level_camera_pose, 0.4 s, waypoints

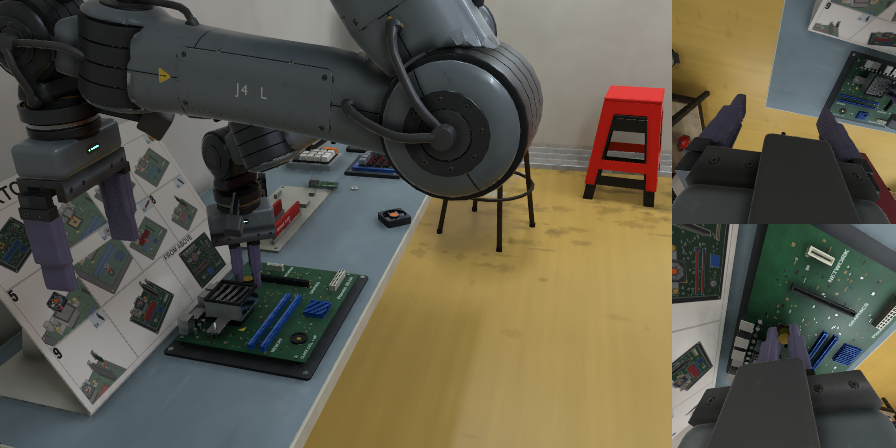R -161 499 882, 0 100 1, 97 0 24, 15. L -252 285 570, 0 100 0, 27 0 96, 94. Base. Camera 550, -2 42 91, 100 5 0
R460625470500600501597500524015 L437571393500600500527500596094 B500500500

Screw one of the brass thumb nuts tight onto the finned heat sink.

R460625471500600500577500436009 B500500501
